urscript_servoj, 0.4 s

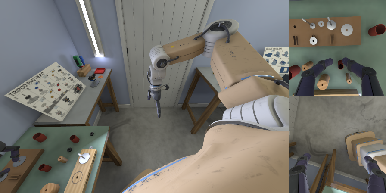R joints 115 45 -125 111 -68 10 -12, 367 -331 158, 0 0 -100, -97 26 0, 126, tips 0 -74 146, 0 74 147. L joints 107 25 -128 78 -66 11 -73, 487 330 142, 9 15 -98, 81 -58 -1, 20, tips 0 19 146, 0 -18 146. Torso joints 590. Base. Camera 84 -50 615, 58 -44 -69, -60 -80 0
servoj([2.0040, 0.7874, -2.1748, 1.9360, -1.1913, 0.1746, -0.2172]) # right
rq_move(0) # right
set_thumb([0.000, -0.074, 0.146]) # right
set_index([0.000, 0.074, 0.147]) # right
servoj([1.8677, 0.4284, -2.2356, 1.3531, -1.1575, 0.2006, -1.2821]) # left
rq_move(214) # left
set_thumb([0.000, 0.019, 0.146]) # left
set_index([0.000, -0.018, 0.146]) # left
set_torso([0.590])
set_base([0.000, 0.000, 0.0000])

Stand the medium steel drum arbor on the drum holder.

servoj([2.0026, 0.7868, -2.1755, 1.9350, -1.1908, 0.1740, -0.2176]) # right
servoj([1.7923, 0.6213, -2.2043, 1.1945, -1.0395, 0.1090, -2.0226]) # left
rq_move(212) # left
set_index([0.000, -0.019, 0.146]) # left
set_base([0.000, 0.000, -0.0003])
